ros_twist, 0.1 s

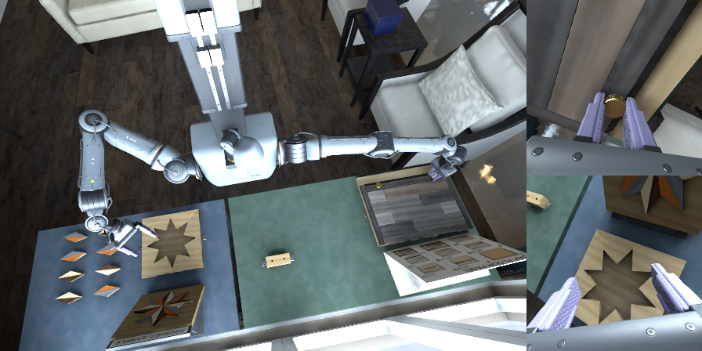R 293 -435 218, 35 45 -82, 56 -80 -20, 94. L 167 934 55, 1 7 -100, -96 -27 -3, 26. Base. Camera 582 48 1331, -41 4 -91, 17 98 -4

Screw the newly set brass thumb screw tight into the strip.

right_twist: {linear: {x: 0.000, y: 0.000, z: 0.000}, angular: {x: 0.00, y: 0.00, z: 0.00}}
right_gripper: {position: 0.094}
left_twist: {linear: {x: 0.000, y: 0.000, z: 0.000}, angular: {x: 0.01, y: 0.12, z: -2.03}}
left_gripper: {position: 0.000}
cmd_vel: {linear: {x: 0.000, y: 0.000}, angular: {z: 0.00}}
